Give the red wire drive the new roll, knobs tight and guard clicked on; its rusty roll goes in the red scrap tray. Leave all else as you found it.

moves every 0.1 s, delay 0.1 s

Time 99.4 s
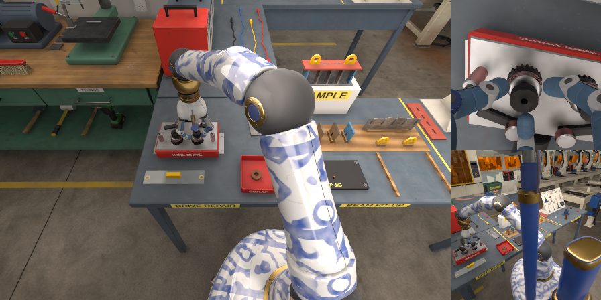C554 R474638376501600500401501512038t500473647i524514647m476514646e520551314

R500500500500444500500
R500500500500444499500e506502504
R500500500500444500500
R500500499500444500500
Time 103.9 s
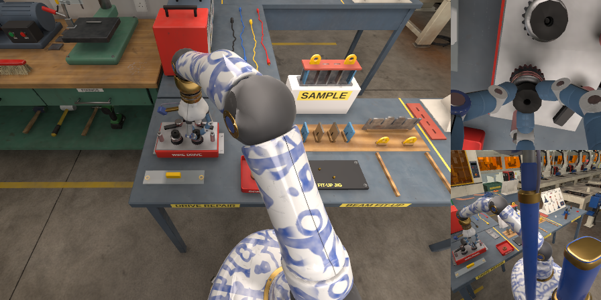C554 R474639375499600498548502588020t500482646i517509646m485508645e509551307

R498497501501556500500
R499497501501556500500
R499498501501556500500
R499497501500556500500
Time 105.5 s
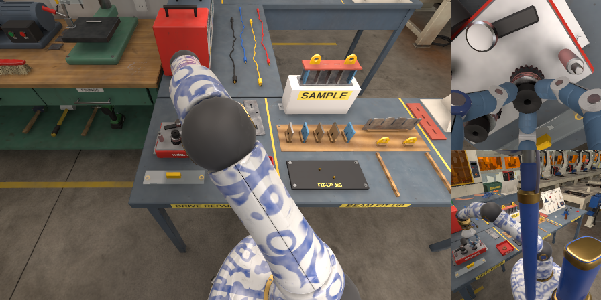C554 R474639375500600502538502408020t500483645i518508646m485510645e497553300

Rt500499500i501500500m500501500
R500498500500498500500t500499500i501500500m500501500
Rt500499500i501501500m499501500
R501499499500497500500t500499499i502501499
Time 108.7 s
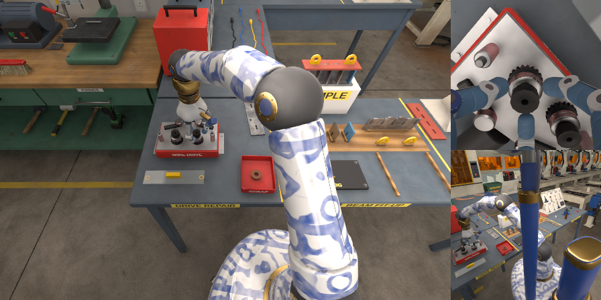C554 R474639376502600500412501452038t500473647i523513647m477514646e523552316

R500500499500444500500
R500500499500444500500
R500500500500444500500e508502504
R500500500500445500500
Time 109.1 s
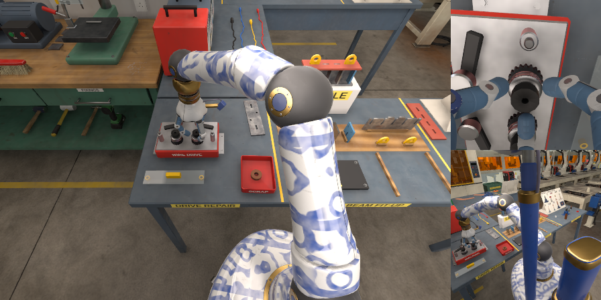C554 R474638376501600501475501403038t500473647i523513647m477514646e528554318

R500500500500444500500
R501500500500444500500
R501500500500448501500
R500500500500467501500
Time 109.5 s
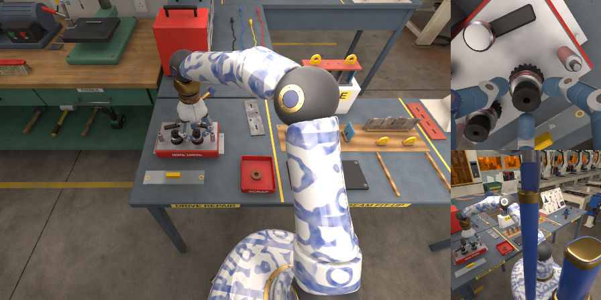C554 R474639375500600501554501416038t500473647i523513647m477514646e532556321

hold
hold
R500499500500500500500
hold
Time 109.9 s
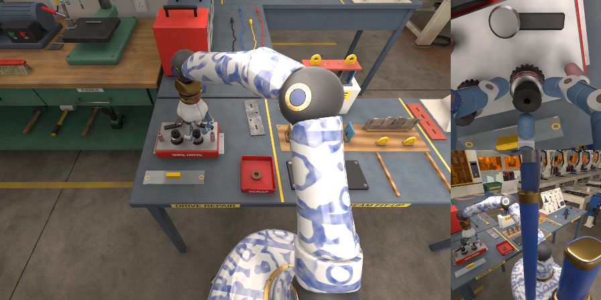C554 R474639376499600501569501428038t500473647i523514647m477514646e533556322

hold
R500500499500501500500t500503500i498499500m501499501
Rt500506500i496497500m506496501
R500500500500502500500m508495500
R500500500500502500500t500506500i496497500m505497500
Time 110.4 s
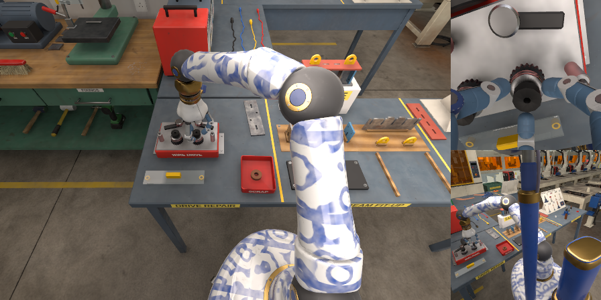C554 R474639375499600501569501427033t500476647i522513647m478513647e533556322

R500500500500503500500t500505500i496498500m504498500
R500499500500505500500t500501499i499500499m502499499
R500499500500510500500t500509495i488494494m512493493
R500500500500517500500t500516491i479488487m521487486
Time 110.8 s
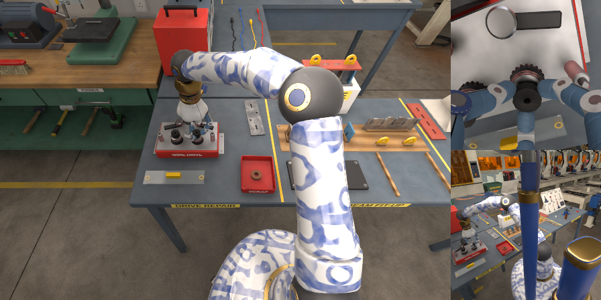C554 R474639376499600501565501424024t500480647i519510647m484510647e532556321

R500499500500528500500t500518491i477487487m522487486
R500499500500538500500t500514493i481490489m518489489
R501499500500546500500t500515492i479489488m519489488
R501498500500552500500t500518491i477487486m522488486
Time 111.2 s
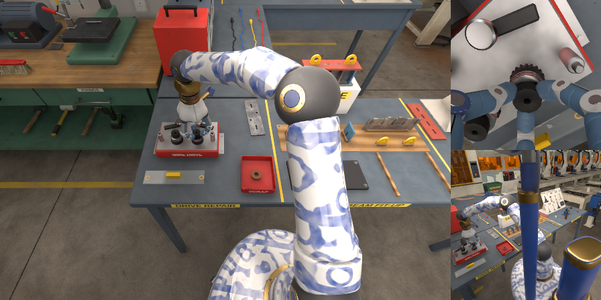C554 R474639376500600501523501403020t500482645i518509646m486508645e529554319

R501499499500555499500t500520489i474486483m525487483
R501499499500556500500t500521488i473485482m526486482
R500498499500556500500
R500498499499556500500
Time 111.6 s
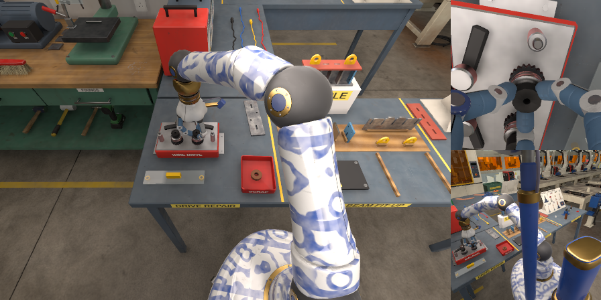C554 R474639376501600501455502411020t500482645i517509645m485508645e526553317

R500498498499556500500
R500498498500556500500
R500498498500556500500
R500498498500556500500
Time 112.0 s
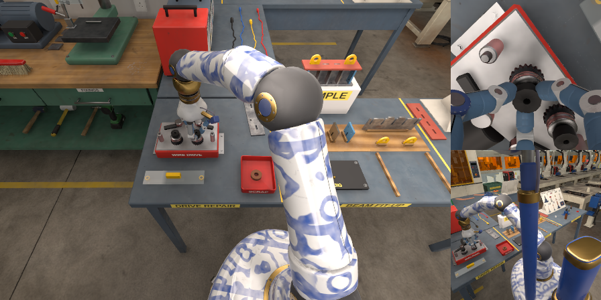C554 R474639376501600500404501472019t500482645i517509645m485507645e521552314

R499498498499556500500
R499498498499556500500
R499498498500556500500
R499498498500556500500
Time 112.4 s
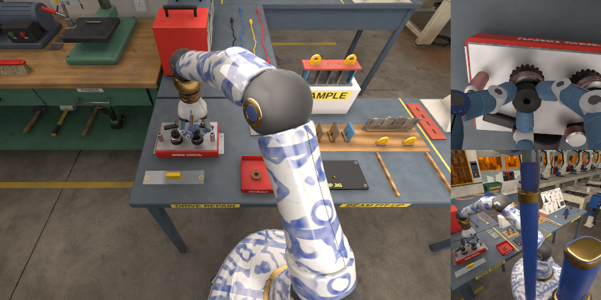C554 R474639376501600499414501551019t500482645i517509645m485507645e517551312

R498498498500556500500
R498498499500555500500i475484482m527488482
R498498499500555500500
R498498499500556500500
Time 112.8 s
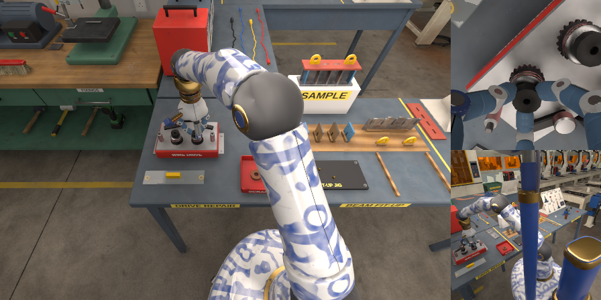C554 R474639376500600498489502599019t500482645i517509645m485508645e512551309

R498498500500556501500
R498498500501556501500
R498498500501556500500
R498498501500556500500
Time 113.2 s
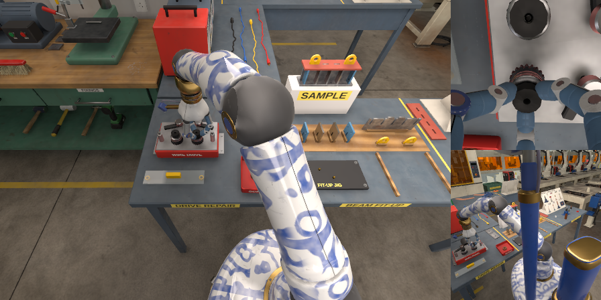C554 R474639375499600499565501576019t500482645i517509645m486508645e508550307

R498497501500556500500
R498497501500556500500
R499498501501556500500
R499497501501556500500
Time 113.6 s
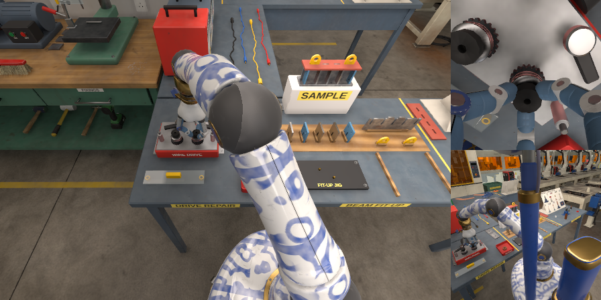C554 R474639375499600500600501504019t500483645i517509645m486508645e504551304

R500497501501556500500
R500497501500556500500
R500497501500556500500
R501497501501552500500
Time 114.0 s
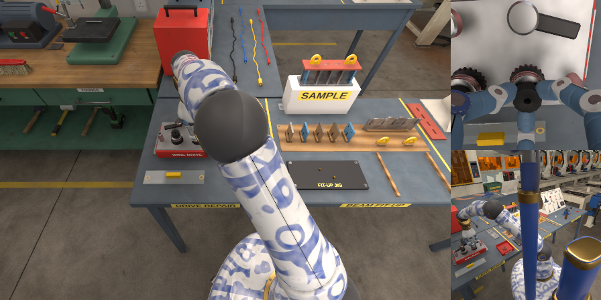C554 R474639375499600501578501437019t500483645i518509645m486509645e500552302

R501497501501533500500
hold
R501497500500502500500
hold
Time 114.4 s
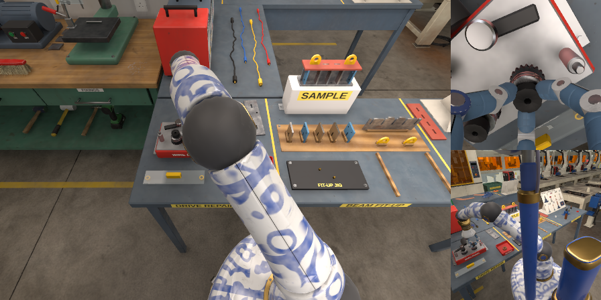C554 R474639375500600501538501408019t500483645i518509645m486509645e497553300

hold
R501497500500499500500t500515493i479488488m520489488
R501497500500498500500t500505498i492496497m507496497
Rt500499500i501500500m500501500
R501498500500498500500i501500500m499501500
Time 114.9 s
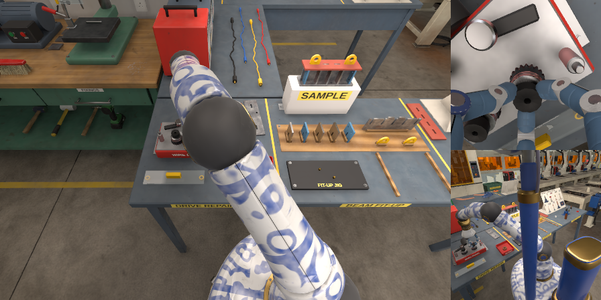C554 R474639375500600501539501408021t500482646i518509646m485509646e497553300

R501499500500497500500t500499499i501500499m499501499
R501499500500495500500t500498499i502501499m499501499
R501500500500490500500t500495500i504502500m496503499
R500500500500482500500t500494501i504503501m494504500
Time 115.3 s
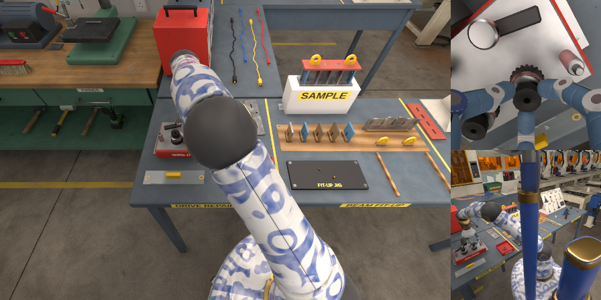C554 R474639376500600501543501410026t500480645i520510646m483510646e498553301

R500501500500472500500i502502501
R500500499500462500500m497501501
R501500499500453500500
R500500500500448500500
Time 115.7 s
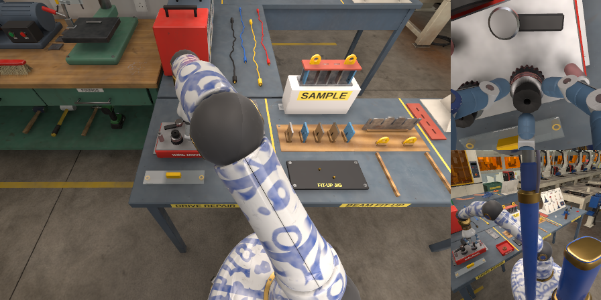C554 R474639376499600501574501433036t500474646i523513646m477514646e500552302

R500500500500445500500i500501500
R500499500500444500500
R500499500500444500500
R500500500500445500500
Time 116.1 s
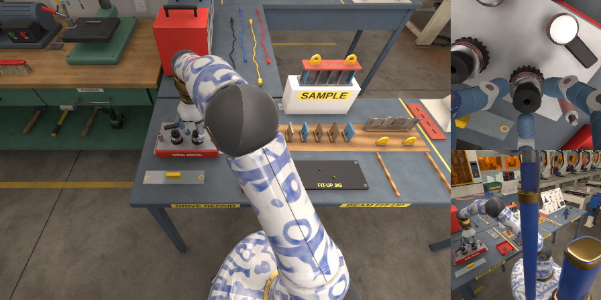C554 R474639376499600500599501516037t500474646i523514647m477513647e506551305

R501500500500445500500
R501500500500444500500
R500500500500444500500
R500500500500444500500
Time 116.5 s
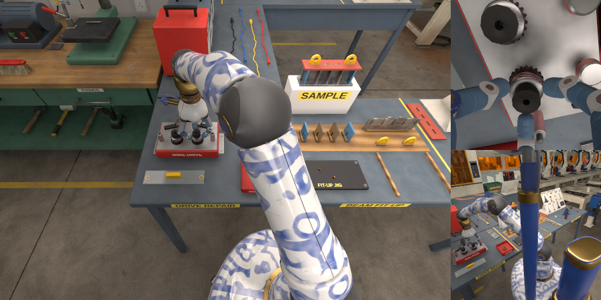C554 R474639376499600500564501577037t500474646i523514647m477513647e509550307

R500499500500444500500
R500499500500444500500
R500500500500444500500
R500500500500444500500e505502505
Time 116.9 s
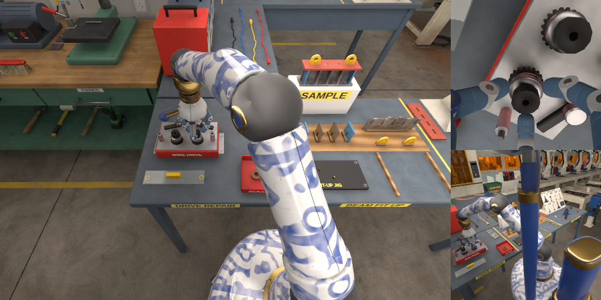C554 R474639376500600499488501599037t500474646i523514647m477513647e514551310

R500500500500444500500
R500500500500445500500
R500500500500445500500
R500500500500444500500
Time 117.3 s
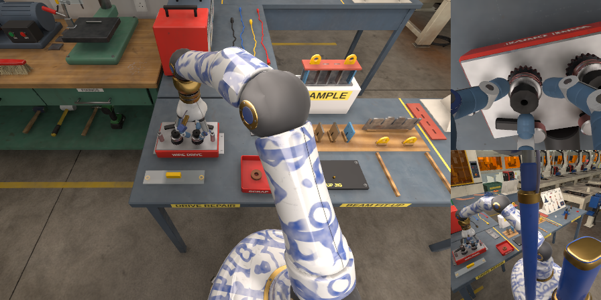C554 R474639376500600499419501559037t500474646i523514647m477513647e517551312

R500500499500444499500
R500500499500444499500
R500499500500444500500
R501499500500444500500
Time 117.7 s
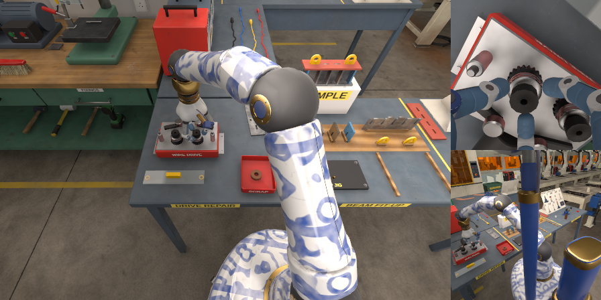C554 R474639375502600500404502471037t500474646i523514647m477513647e522552315

R501500500500445500500
R500500500500445500500
R500500500500444500500
R500500499500444500500
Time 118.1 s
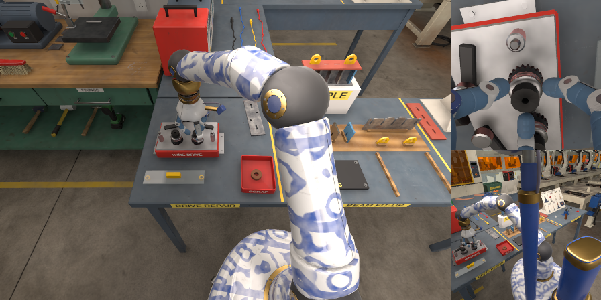C554 R474639376501600501456502410037t500474646i523514647m477513647e526553318

R500500499500444500500
R500500500500444500500
R500500500500444500500
R500499500500448501500
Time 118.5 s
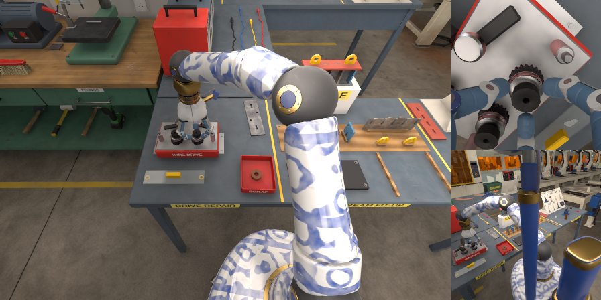C554 R474639376500600502536501407037t500474646i523514647m477513647e531555321

R500500500500467501500
R500500500500488500500
hold
hold
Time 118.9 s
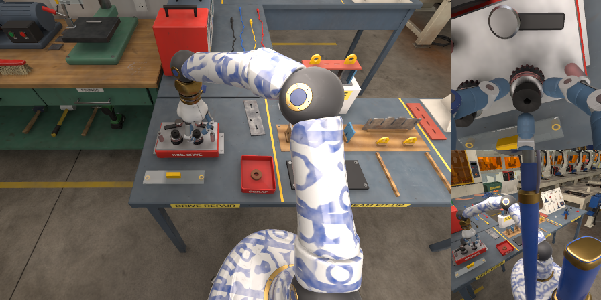C554 R474639376500600501569501428037t500474646i523514647m477513647e533557322

Rt500502500i498498500m502499500
R501499500500501500500t500504500i496497500m504498500
R501499500500502500500m504498500
R500500500500502500500t500504500i496497500m504497500
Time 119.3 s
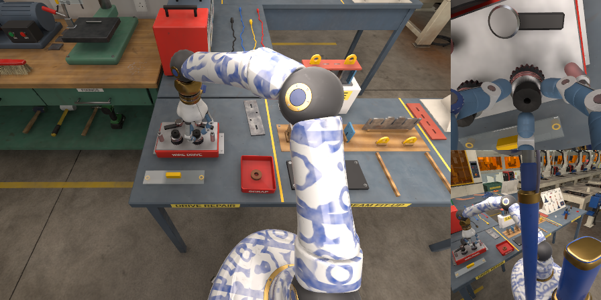C554 R474639376500600501568501427031t500476646i521512647m479512647e533556322

R500500500500503500500t500504500i496498500m504497500
R500500500500505500500t500504501i499500500m504497500
R500500500500510500500t500501500i496498499m503499499
R500500500500517500500t500507496i488493494m511494494
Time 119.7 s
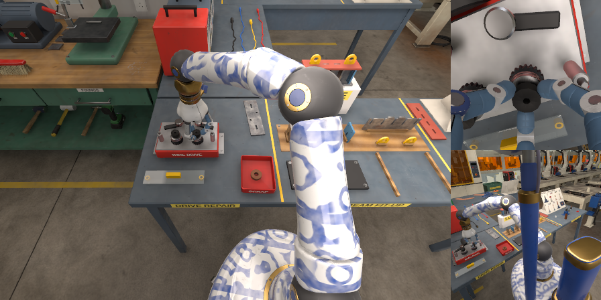C554 R474639376500600501562501421024t500480647i519511647m483510647e532556321

R500500500500526500500t500513493i480489489m517490490
R500499500500535500500t500514493i480489488m518488489
R499499500500544500500
R500499500500550500500t500515492i479489487m518488488
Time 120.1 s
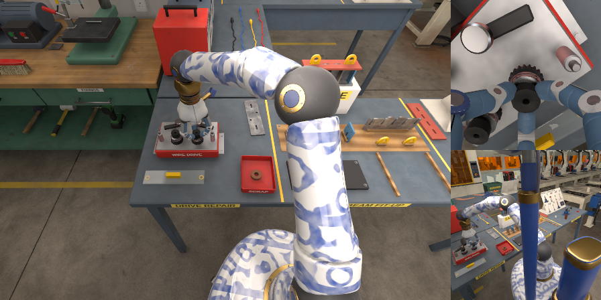C554 R474639376500600501526501403021t500481646i517509646m485510646e530555320

R500499500500552500500t500517491i477488485m521486486
R500499500500553500500t500519489i474486483m523485483
R500498500500553500500t500520489i474485483m524484483
R500498500500552500500
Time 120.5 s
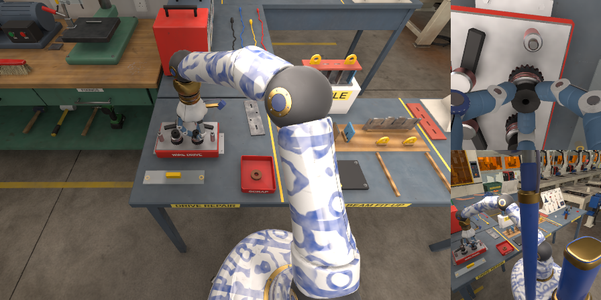C554 R474639376501600501452501412020t500482645i516509646m485509645e526553317

R500498499500553500500
R500498499500553500500
R500498499500552500500
R500498499500552500500
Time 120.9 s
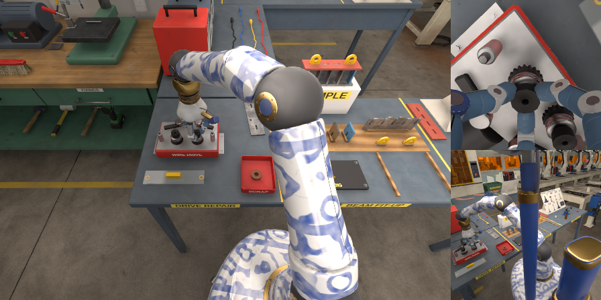C554 R474639376501600500404501471020t500481645i515509646m485509645e522552315

R500498499500553500500
R500498499499553500500
R500498499499552500500
R500498499500552500500
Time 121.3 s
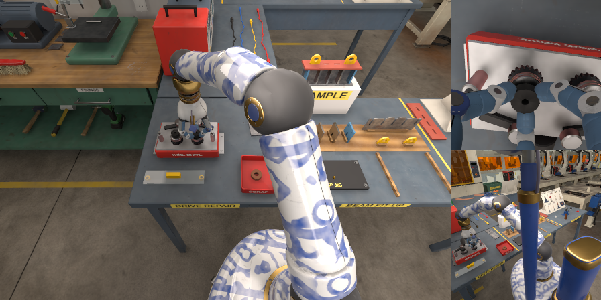C554 R474639376501600499416502554020t500481645i515509646m484509645e517552312

R500498499500553500500
R500498499500553500500i476485483m524483483
R500498499500553500500
R499498499500553500500
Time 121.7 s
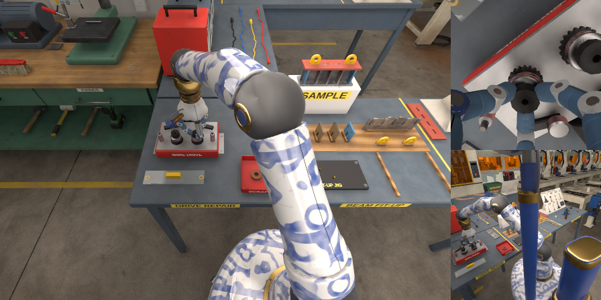C554 R474639376500600499468501595020t500481645i515509646m484509645e514551311

R499498499500553500500
R499498499500552500500
R499498499500552500500
R499498499500553500500i477483483m525483482
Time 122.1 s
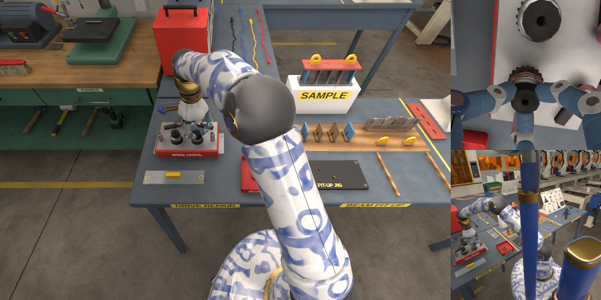C554 R474639376499600499543502590020t500482645i515510646m484508646e511551308

R499498499501553500500
R499498499501551500500
R499498499500541500500
R499498499500532501500
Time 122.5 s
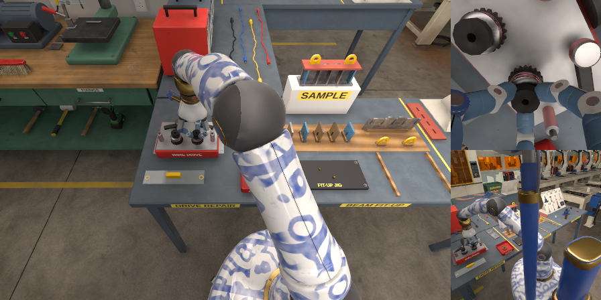C554 R474639376499600500595501531020t500482645i515509646m484509646e506551305

R498498500500527500500
R499497500500526500500
R498498500501526500500
R499498500501526500500
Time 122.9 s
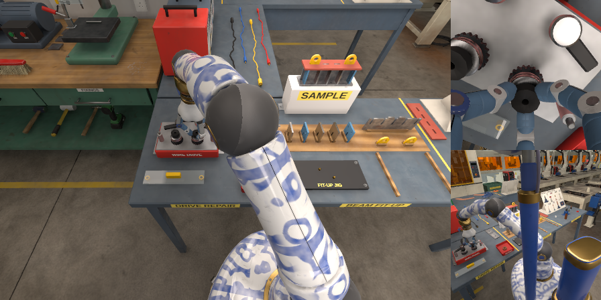C554 R474639375499600500600501497020t500482645i515509646m484509646e504551304

R499497500500526500500
R499498500500526500500
R499498501501526500500
R499497501501526500500m523481482
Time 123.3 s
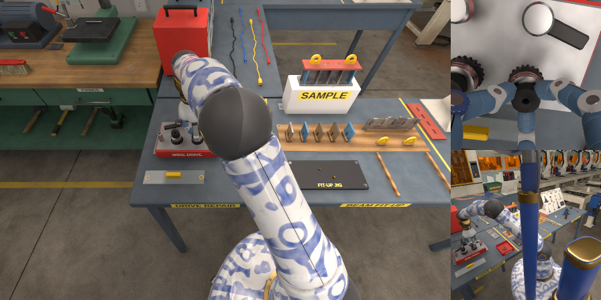C554 R474639375499600501589501455020t500482645i517507646m485510645e502551303

R499497501500526500500
R499498501500525500500
R500498502501519500500i471487482m520482484
R501498502501512500500
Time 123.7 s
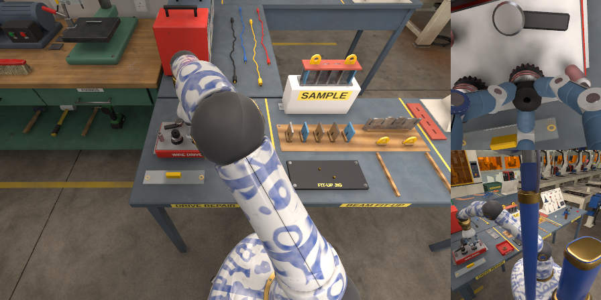C554 R474639375500600501571501430020t500482645i519506646m486508645e500552302

R501498502500509500500
R500498501500509500500
R500498501501509500500m521486484
R501498501501509500500
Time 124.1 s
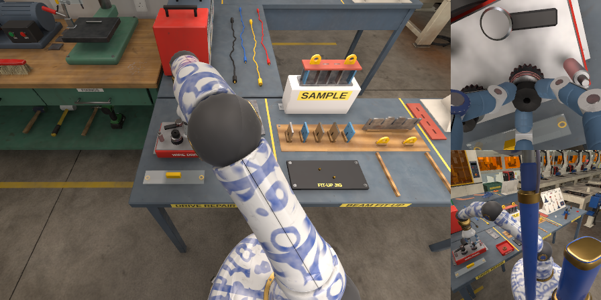C554 R474639375500600501559501419019t500482645i518508646m485506645e499552301

R501497501500515500500
R501497501500520500500
R501498501500515500500
Rt500520488i470488481m521486485
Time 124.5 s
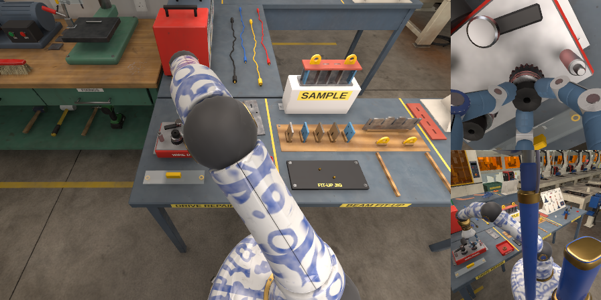C554 R474639375500600501539501408019t500482645i519507646m486507645e497553301

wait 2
Rt500510495i484493492m511492494
Rt500499500i500499500m500499500
Rt500499500i501500500m499500500
Rt500499500i501501500
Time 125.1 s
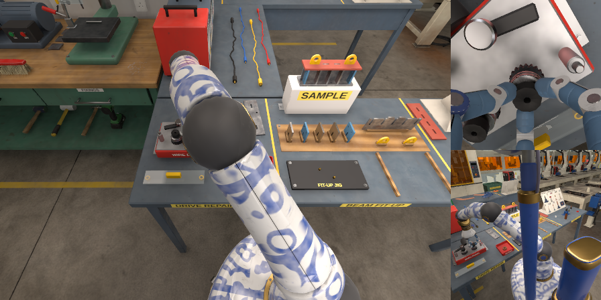C554 R474639375500600501539501408021t500481645i520507647m485508645e497553301

Rt500499500i501501500m499500499
Rt500498500i502501500m499500499
Rt500493501i504504500m494504500
Rt500493501i503504500m492506501
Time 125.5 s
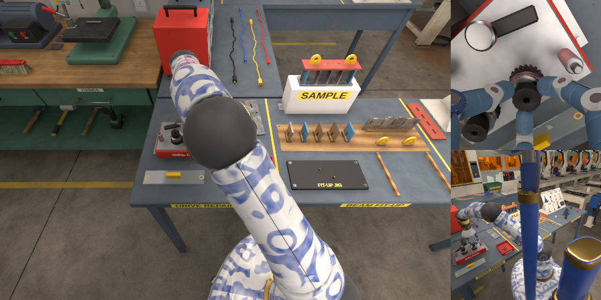C554 R474639376500600501539501408029t500477646i522509647m481509645e497553301

Ri502504500m494505501
hold
R500496500500496500500m500501500
R500490500500487500500i500501500
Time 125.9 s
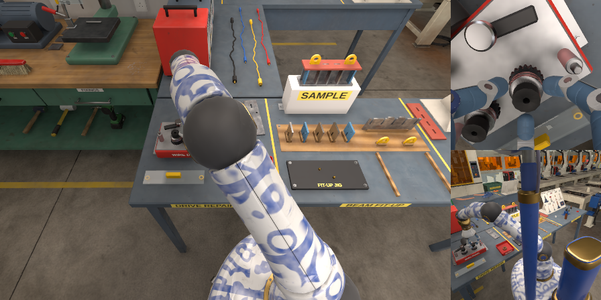C554 R474638375500600501541501409039t500472646i524513647m476514646e498553301

R500485500500474500500
R499482500500460500500
R496482500499451500500
R492485500499447500500
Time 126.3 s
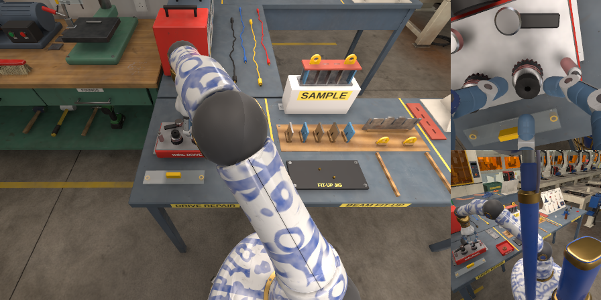C554 R473632376500600501575501434039t500472646i524514647m476514646e500551301

R487491500500446500500
R482496500500446500500
R478499499500446499500
R477500500500446499500
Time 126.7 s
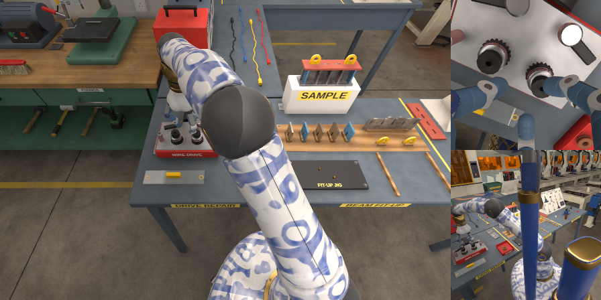C554 R466629375500600500599500517039t500472646i524514647m476514646e503552304

R478501500500446500500
R480503500500446500500
R484506500500446500500
R489511499500447500500e498507506
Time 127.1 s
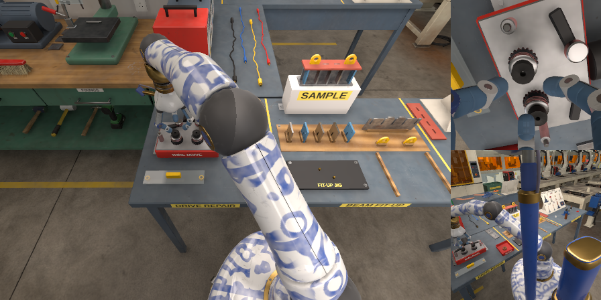C554 R458630375500600500565499576039t500472646i524514647m476514646e502555307

R494514500500450500500e500505505
R497516500500454500500
R500515500500464500500
R501513500500477501500
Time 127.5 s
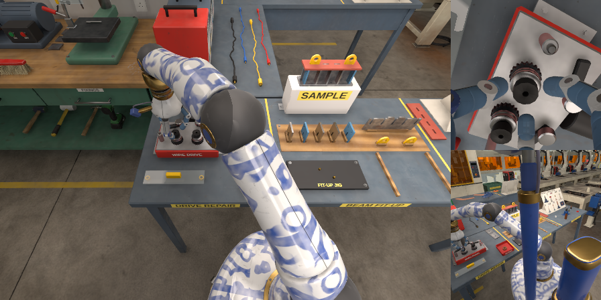C554 R456636375500600500500500600039t500472646i524514647m476514646e502558310

R500509499500488500500
hold
hold
hold
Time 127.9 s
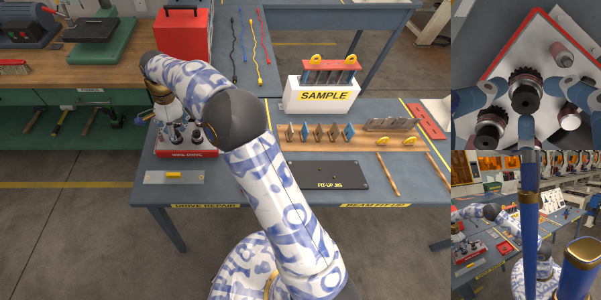C554 R456639375500600501484500599039t500472646i524514647m476514646e503558311

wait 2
Rt500505500i495497500m504497500
R500499500500501500500t500511500m509495500
R500500500500502500500t500505500i495497499m508495500
R500500500500502500500t500505500i495497500m504498500
